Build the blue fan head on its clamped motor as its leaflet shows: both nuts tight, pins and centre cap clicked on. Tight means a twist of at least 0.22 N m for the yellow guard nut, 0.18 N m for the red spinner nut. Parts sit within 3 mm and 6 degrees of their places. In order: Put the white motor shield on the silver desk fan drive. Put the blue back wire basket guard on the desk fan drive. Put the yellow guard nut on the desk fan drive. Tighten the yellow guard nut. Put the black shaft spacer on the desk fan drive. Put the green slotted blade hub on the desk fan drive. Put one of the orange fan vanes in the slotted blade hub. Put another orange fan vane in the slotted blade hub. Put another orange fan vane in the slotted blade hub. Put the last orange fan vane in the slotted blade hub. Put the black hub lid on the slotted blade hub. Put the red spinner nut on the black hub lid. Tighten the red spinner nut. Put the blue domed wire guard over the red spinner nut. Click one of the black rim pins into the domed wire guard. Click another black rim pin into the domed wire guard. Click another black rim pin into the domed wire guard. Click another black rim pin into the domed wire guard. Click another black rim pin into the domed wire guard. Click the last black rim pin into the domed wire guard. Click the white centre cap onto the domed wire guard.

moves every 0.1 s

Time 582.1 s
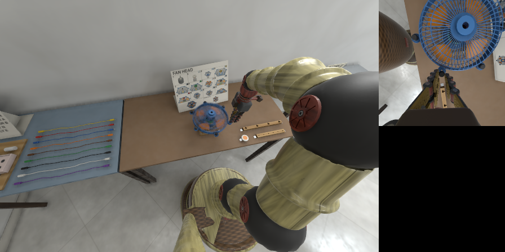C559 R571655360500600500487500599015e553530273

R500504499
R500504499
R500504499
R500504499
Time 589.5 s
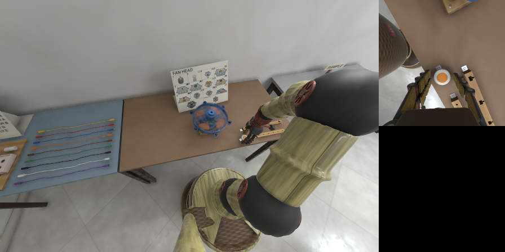C559 R599688345500600500520500598063e566538287

hold
hold
R500499499500500500460
R500499499500500500460
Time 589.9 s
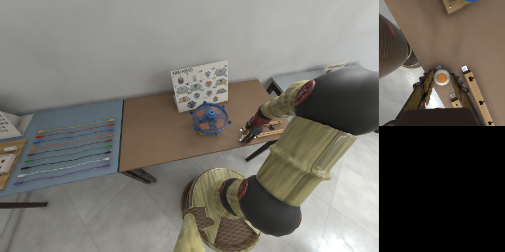C559 R598688345500600500520500598045e566538287

R500499499500500500460
R500499499500500500490
R500499499501500500490
R500499499500500500490
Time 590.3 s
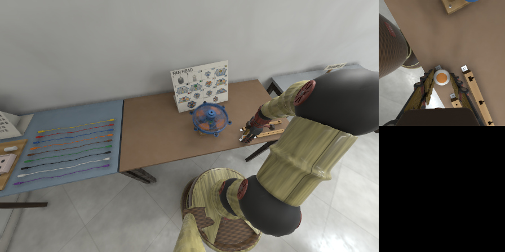C559 R599688345500600500520500598044e566538287

hold
hold
hold
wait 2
R499492499
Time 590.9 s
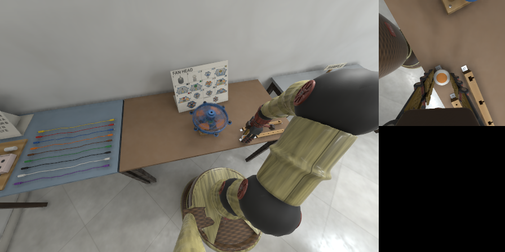C559 R599688345500600500520500598044e566538287

R499484499
R497469500
R492457502
R481445507
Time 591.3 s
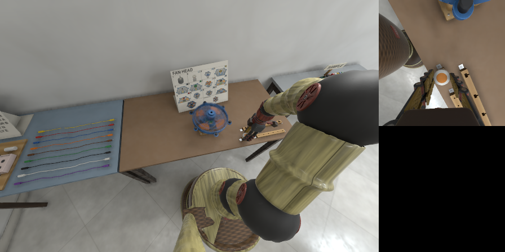C559 R597678346501600500520500598044e562534280

R469441511
R458443516500499501500
R451449519
R446455522
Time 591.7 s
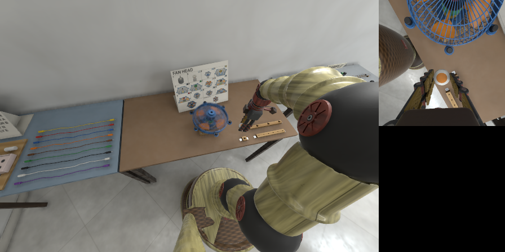C559 R583656352501600500520499598044e554529269

R443459524
R440464524
R439469525
R440477524
